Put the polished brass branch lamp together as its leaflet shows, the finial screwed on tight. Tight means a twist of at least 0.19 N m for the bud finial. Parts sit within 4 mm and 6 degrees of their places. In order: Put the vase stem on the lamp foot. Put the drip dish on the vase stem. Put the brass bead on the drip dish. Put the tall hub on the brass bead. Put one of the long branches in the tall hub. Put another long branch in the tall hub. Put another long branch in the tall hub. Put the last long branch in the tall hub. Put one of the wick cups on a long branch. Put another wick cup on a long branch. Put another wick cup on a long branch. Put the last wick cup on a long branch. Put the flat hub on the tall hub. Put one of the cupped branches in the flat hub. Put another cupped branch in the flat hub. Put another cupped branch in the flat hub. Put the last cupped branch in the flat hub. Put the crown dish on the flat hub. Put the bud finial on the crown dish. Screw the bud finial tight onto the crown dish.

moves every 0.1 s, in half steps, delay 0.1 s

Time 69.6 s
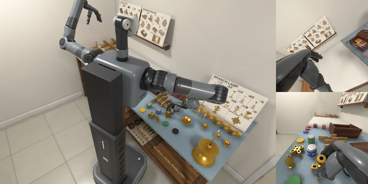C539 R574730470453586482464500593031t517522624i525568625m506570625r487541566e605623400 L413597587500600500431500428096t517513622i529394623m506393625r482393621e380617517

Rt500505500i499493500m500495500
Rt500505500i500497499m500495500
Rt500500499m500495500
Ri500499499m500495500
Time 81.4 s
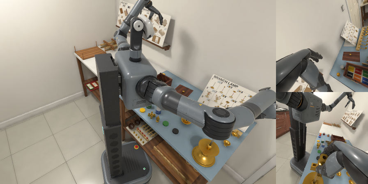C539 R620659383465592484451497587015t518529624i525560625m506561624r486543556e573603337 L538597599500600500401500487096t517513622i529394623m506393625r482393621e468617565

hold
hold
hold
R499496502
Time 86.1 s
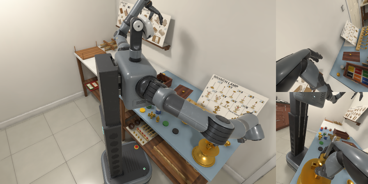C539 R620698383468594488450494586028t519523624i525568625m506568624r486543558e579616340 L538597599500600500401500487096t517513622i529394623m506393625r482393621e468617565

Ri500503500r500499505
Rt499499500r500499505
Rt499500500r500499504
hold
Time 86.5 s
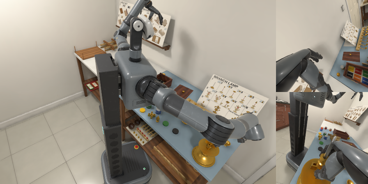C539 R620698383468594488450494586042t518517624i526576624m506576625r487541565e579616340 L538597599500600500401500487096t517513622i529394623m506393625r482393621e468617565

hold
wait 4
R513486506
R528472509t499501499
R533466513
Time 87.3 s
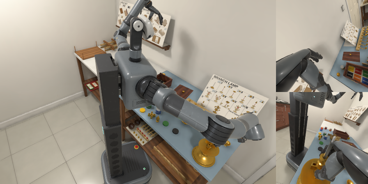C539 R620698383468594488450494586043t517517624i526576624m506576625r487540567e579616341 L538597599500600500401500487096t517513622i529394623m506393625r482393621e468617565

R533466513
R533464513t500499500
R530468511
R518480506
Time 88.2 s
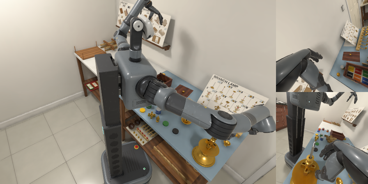C539 R630687387468594488450494586042t516517623i526576624m506576625r487540567e584616346 L538597599500600500401500487096t517513622i529394623m506393625r482393621e468617565

Rt500483501i501517501m500477481
Rt500476499i502524499m500471463
Rt500478497m500480459
Ri501511497m500492476
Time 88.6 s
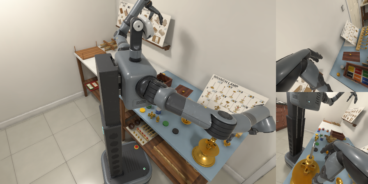C539 R630687387468594488450494586056t516501625i528595626m506552603r487540567e584616346 L538597599500600500401500487096t517513622i529394623m506393625r482393621e468617565

Rm500498492
Ri500503499m500500495
Rm500500496
hold
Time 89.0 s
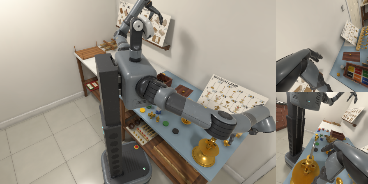C539 R630687387468594488450494586069t517488622i529603624m506544576r487540567e584616346 L538597599500600500401500487096t517513622i529394623m506393625r482393621e468617565

R500498503t500507502i500498501
R505482509500512500500t500513502i499492501
R512460520500528497500t500516499i499489501
R521442534500544497500t500512495i499488498
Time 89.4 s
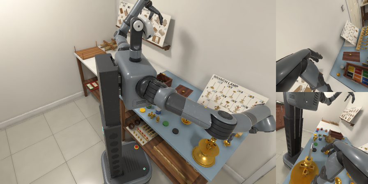C539 R631686388468594489452494588061t517494624i529601625m506544575r487540567e583615345 L538597599500600500401500487096t517513622i529394623m506393625r482393621e468617565

R529432551500554497500t500510490i499489494
R535430563500560497500t500511486i499488487e483464486
R538432568498562499500t500511489i499489486e485462490
R540434569498564499500t500510494i499490491
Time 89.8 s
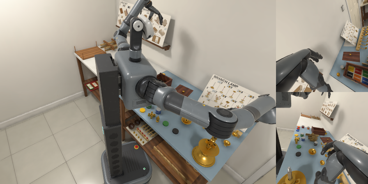C539 R638670400468595502494496600032t517514611i527581615m506544575r487540567e580609342 L538597598500600500401500487096t517513622i529394623m506393625r482393621e468617565

R538436571500564497500t500509498i499490496
R538438571500564497500t500511499i499490499
R538438571498562499500t500504500i500499500
R536442567498560499500t501503498i500496498m500500498r500500498
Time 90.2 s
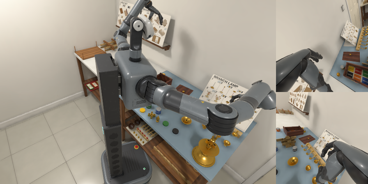C539 R646658414472595513535497594016t517524608i526569609m506544575r487540567e577603341 L538597599500600500401500487096t517513622i529394623m506393625r482393621e468617565

R533448564497556498500t501496500i500496500m500501500r500499500
R531454560497552498500t500499500r500500501
R528456558498548499500t500502501i500497501m500500501r500500501e511476521
R525458558498546499500
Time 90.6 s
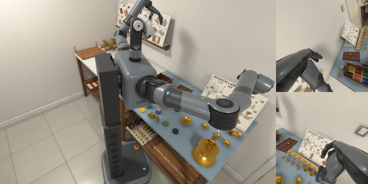C539 R655645430480595522573499568013t517525607i526565609m506544575r487540567e578598343 L538597599500600500401500487096t517513622i529394623m506393625r482393621e468617565

R526458561497548498500t500503500
R526458564497548498500t500506498i499493497m500500498r500500498
R526458564498550499500t500499500i500499500m500500499r500500499
R523464561498546499500t500501500i500499500
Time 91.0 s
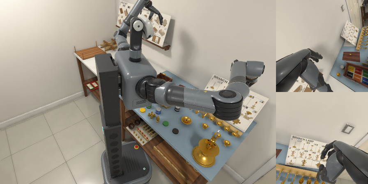C539 R660637441488596526590500543007t518529607i525562608m506544575r487540566e583594350 L538597598500600500401500487096t517513622i529394623m506393625r482393621e468617565

R518472555498540499500t500499501i500503502m500500501r500500501
R511484534498524499500i500502501
R504494511498510499500
hold
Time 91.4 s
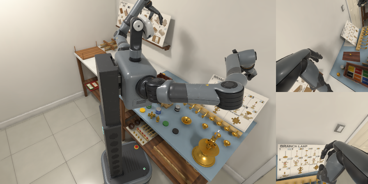C539 R664631453495596527599500516007t518529608i525563609m506544575r487540566e588591360 L538597599500600500401500487096t517513622i529394623m506393625r482393621e468617565

hold
R500500500
hold
R499502502 L500502503
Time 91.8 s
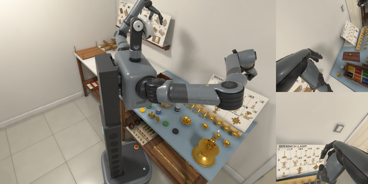C539 R664631452496596527599500516008t518529608i525563609m506544575r487540567e588591361 L538597598500600500401500487096t517513622i529394623m506393625r482393621e468617565

R500510500e497502500 L500510500e500510500
R501522498e499516502 L500522497e500522500
R500532500e500532500 L500532497e500534500
R500544500e500540500 L500542500e500542500
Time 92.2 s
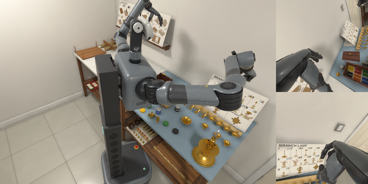C539 R664633452496596527599500516008t518529608i525563609m506544575r487540567e588593361 L538599598500600500401500487096t517513622i529394623m506393625r482393621e468619565

R500552500e500544500 L502550501e500550500
R500550500e500546500 L502550501e500548500
R500546500e500546500 L500546500e500546500
R498544499e500546500 L498546499e500546500
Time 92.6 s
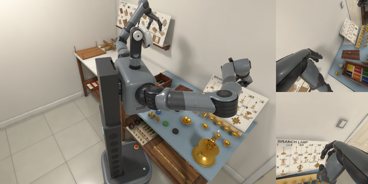C539 R664645453496596527599500516008t518529608i525563609m506544575r487540567e588602361 L538611599500600500401500487096t517513622i529394623m506393625r482393621e468629565

R498544499e500546500 L498544499e500544500
R500546500e500546500 L500544500e500546500
R500544500e500544500 L500544500e500544500
R500544500e500544500 L500544500e500544500
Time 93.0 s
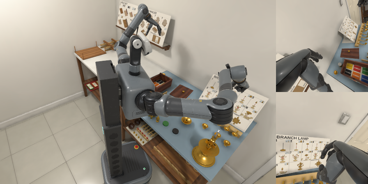C539 R664655452496596527599500516008t518529608i525563609m506544575r487540567e588612361 L538621599500600500401500487096t517513622i529394623m506393625r482393621e468639565

R500542500e500544500 L500544500e500544500
R500542500e500544500 L498542499e500542500
R500542500e500542500 L498542499e500542500
R498542499e500542500 L500540500e500540500
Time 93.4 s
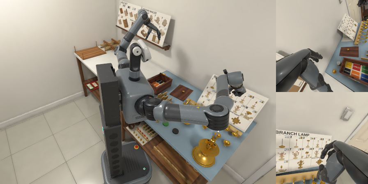C539 R664664452496596527599500516008t518529608i525563609m506544575r487540567e588622361 L538630599500600500401500487096t517513622i529394623m506393625r482393621e468649565

R498536499e500540500 L500536500e502536501
R500524500e499534502 L500526500e503526500
R500512500e499520502 L500514500
hold
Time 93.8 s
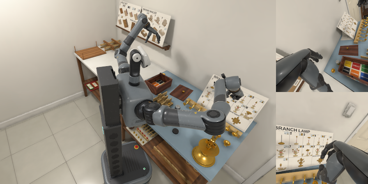C539 R664671452496596527599500516008t518529608i525563609m506544575r487540567e588630361 L538637599500600500401500487096t517513622i529394623m506393625r482393621e468657565

hold
L498500499
hold
hold
R502498514500510500500
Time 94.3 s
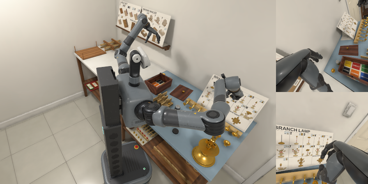C539 R664671452496596527599500516008t518529608i525563609m506544575r487540567e588631361 L538637599500600500401500487096t517513622i529394623m506393625r482393621e468657565

R503492538499524502500
R494506556499538502500
R479534562497548500500
R471564553497556500500
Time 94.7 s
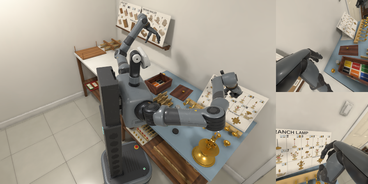C539 R665670457498596527600501504008t518529608i525563609m506544575r487540567e591630368 L538637598500600500401500487096t517513622i529394623m506393625r482393621e468657565

R468582538499560502500e521512567
R469594524499560502500e518518568
R472598516499560502500e517528569
R474602513499562502500e516540574
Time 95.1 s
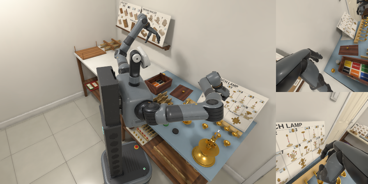C539 R659685468508597525593502463008t518529608i525563609m506544575r487540567e596632382 L538637599500600500401500487096t517513622i529394623m506393625r482393621e468657565

R477600510500562503500e512542575
R478596508500560503500
R481590505499556502500
R485582503499542502500
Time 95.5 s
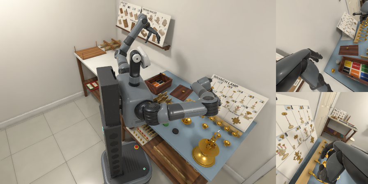C539 R653709470517597518562504422008t518529608i525563609m506544575r487540567e599642398 L538637599500600500401500487096t517513622i529394623m506393625r482393621e468657565

R490574503500522500500
R496550502500508500500
R498520499
R498502499
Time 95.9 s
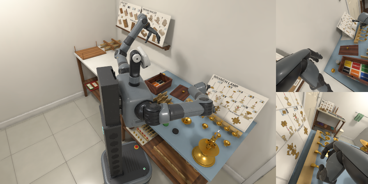C539 R651724471520597514545503411008t518529608i525563609m506544575r487540567e599651406 L538637599500600500401500487096t517513622i529394623m506393625r482393621e468657565

hold
hold
R506510505
R515526510
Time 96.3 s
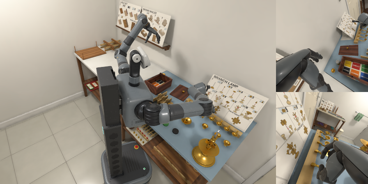C539 R651725471519597514545503411008t518529608i525563609m506544575r487540567e599652406 L538637599500600500401500487096t517513622i529394623m506393625r482393621e468657565

R517536511e494516523
R513536510e497514520
R508530506e499516512
R502528501
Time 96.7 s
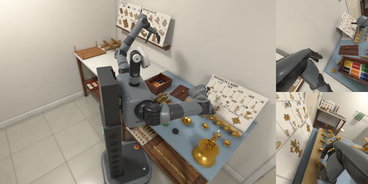C539 R654730473519597513545503411008t518529608i525563609m506544575r487540567e598655411 L538637599500600500401500487096t517513622i529394623m506393625r482393621e468657565

R500518500
hold
hold
R501504498t500503500i500496500
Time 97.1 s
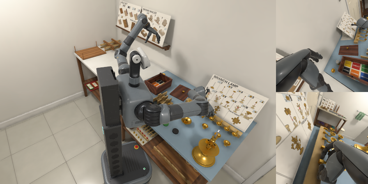C539 R654735473519597514545504411008t518529607i525563609m506544575r487540567e598658412 L538637599500600500401500487096t517513622i529394623m506393625r482393621e468657565

Rt500505500i500495500
Ri500495500
Ri500495500
Rt500497500i500495500
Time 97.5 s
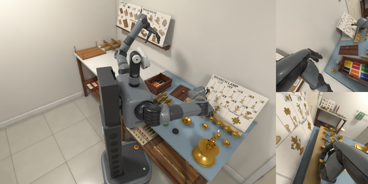C539 R654735473520597514545504411001t518533607i525558609m506544575r487540567e598658412 L538637599500600500401500487096t517513622i529394623m506393625r482393621e468657565

Ri500497500
Rt501506497i500494496m500500499r500500499
Rt502515493i499489492m500500497r500500497
Rt503519491i499486490
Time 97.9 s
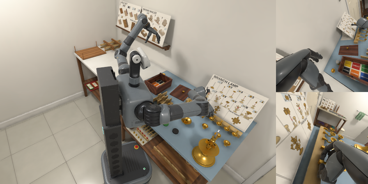C539 R655735473520597514545504411000t518533606i525554608m506544574r487540566e598658412 L538637598500600500401500487096t517513622i529394623m506393625r482393621e468657565

Ri499485490m500500497r500500497
Rt503519491i499484489m500500497r500500497
Ri499483489m500500497r500500497
Rm500500497r500500497
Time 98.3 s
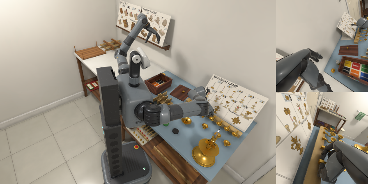C539 R654735473520597514545503411000t518534607i525555609m506544570r487540562e598658412 L538637599500600500401500487096t517513622i529394623m506393625r482393621e468657565

R499498502
R500484500i499483488m500500497r500501497
R498466499
R498452499503498500500i499482487m500500497
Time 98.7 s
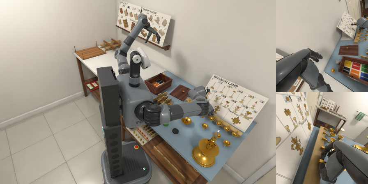C539 R654733473519597513545503411000t517535607i525555609m506544567r487541558e598657411 L538637599500600500401500487096t517513622i529394623m506393625r482393621e468657565

R499446492502494501500r500501499
R503422467500478500500
R509398441500462500500e506422395
R512386420499454502500e494416375
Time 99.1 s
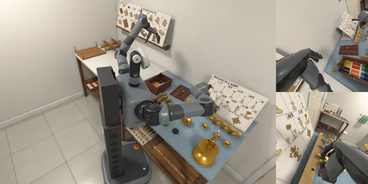C539 R655719469518597516555504417000t517535607i525555609m506544564r487542557e599650404 L538637599500600500401500487096t517513622i529394623m506393625r482393621e468657565

R510388409499452502500
R510392406499450502500
R513394406499450502500
R514400401499452502500
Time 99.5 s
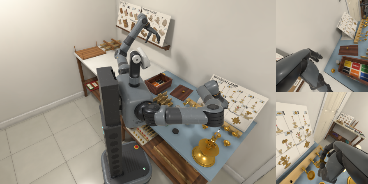C539 R656697452512597521578504438000t517535607i525555609m506544564r487542557e595635375 L538637598500600500401500487096t517513622i529394623m506393625r482393621e468657565

R512406397499452502500e434474387
R511416389499450502500e428482398
R506428383499450502500
R489458375499452502500
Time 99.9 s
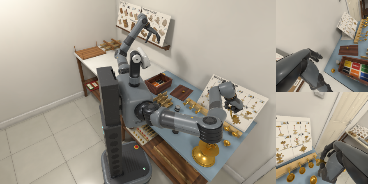C539 R659675427502597523597504475000t517535607i525555609m506544564r487542557e580629350 L538637599500600500401500487096t517513622i529394623m506393625r482393621e468657565

R469486371499452502500
R448516378498450499500
R434534387498450499500
R427548399497452500500
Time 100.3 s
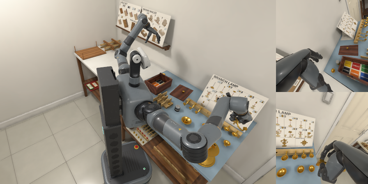C539 R650674400495598521599503511000t517535607i525555609m506544564r487542557e560633332 L538637598500600500401500487096t517513622i529394623m506393625r482393621e468657565

R428556410499454502500
R432562418499456502500e421524474
R440564427499460502500e438526482
R455562444499472502500
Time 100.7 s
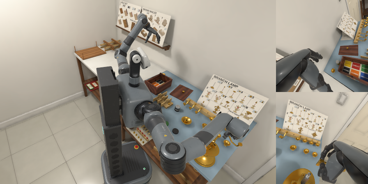C539 R634686381489598518590503543000t517535607i525555609m506544564r487542557e539637323 L538637599500600500401500487096t517513622i529394623m506393625r482393621e468657565

R471556462499484502500
R485532483499492502500
hold
hold
